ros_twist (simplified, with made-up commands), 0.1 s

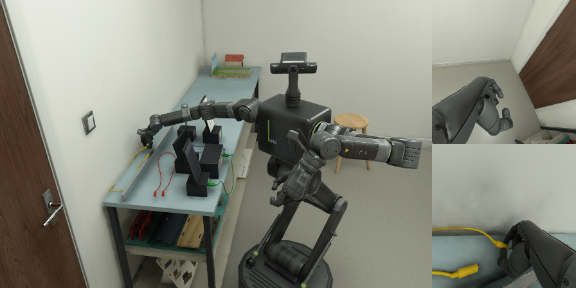R 254 -850 16, 0 0 -100, 1 -100 0, 0, tips 18 37 105, 18 57 107, 6 45 63, -10 43 56, -22 42 51. L 508 299 388, 17 -70 -70, -81 -50 30, 14, tips 17 -27 106, 17 -67 107, 6 -44 74, -10 -41 67, -22 -39 60. Base. Camera 1245 889 1078, -58 -66 -47, -73 68 -5

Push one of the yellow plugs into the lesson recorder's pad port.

right_twist: {linear: {x: -0.005, y: 0.023, z: 0.107}, angular: {x: -0.16, y: 0.06, z: -0.05}}
right_gripper: {position: 0.000}
right_thumb: {thumb_x: 0.000, thumb_y: 0.000, thumb_z: 0.000}
right_index: {index_x: 0.000, index_y: 0.000, index_z: 0.000}
right_middle: {middle_x: 0.000, middle_y: 0.000, middle_z: 0.000}
right_ring: {ring_x: 0.000, ring_y: 0.000, ring_z: 0.000}
right_little: {little_x: 0.000, little_y: 0.000, little_z: 0.000}
left_twist: {linear: {x: 0.000, y: 0.000, z: 0.000}, angular: {x: 0.00, y: 0.00, z: 0.00}}
left_gripper: {position: 0.014}
left_thumb: {thumb_x: 0.000, thumb_y: 0.000, thumb_z: 0.000}
left_index: {index_x: 0.000, index_y: 0.000, index_z: 0.000}
left_middle: {middle_x: 0.000, middle_y: 0.000, middle_z: 0.000}
left_ring: {ring_x: 0.000, ring_y: 0.000, ring_z: 0.000}
left_little: {little_x: 0.000, little_y: 0.000, little_z: 0.000}
cmd_vel: {linear: {x: 0.000, y: 0.000}, angular: {z: 0.00}}
